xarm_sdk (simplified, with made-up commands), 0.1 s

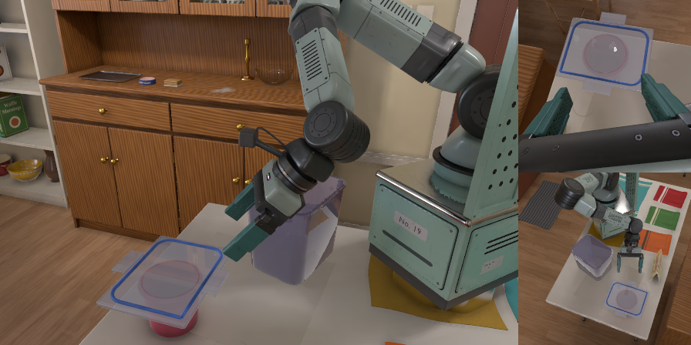R 78 433 201, 32 57 -75, 91 -41 8, 94. Camera -423 649 552, 81 -42 -42, -45 -89 1
arm.set_servo_cartesian([77.7, 433.0, 200.8, 174.3, -40.8, 69.3])
arm.set_gripper_position(850)

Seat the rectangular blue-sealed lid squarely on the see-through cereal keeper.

arm.set_servo_cartesian([61.5, 439.3, 173.8, 178.2, -40.7, 53.2])
